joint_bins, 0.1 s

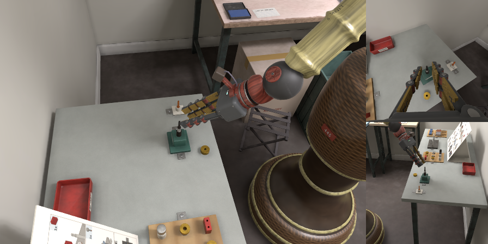R joints -1 -14 86 68 -86 25 -65, 660 -108 136, 56 -42 -71, -60 -80 -1, 30. Torso joints 250. Camera 869 345 748, -24 -57 -79, -94 34 4

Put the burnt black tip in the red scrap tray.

128 128 130 126 126 128 130 58 128
